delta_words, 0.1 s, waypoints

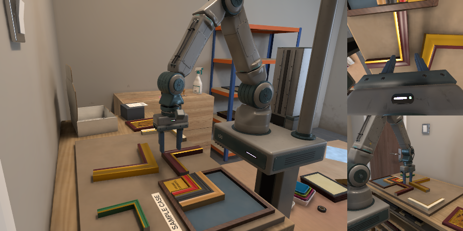R -5 329 717, 0 100 1, -92 1 -40, 52. Base. Camera 404, 1 28 96, 100 -2 0

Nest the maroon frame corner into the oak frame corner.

R right 2 down 18 cw 1 B500500500
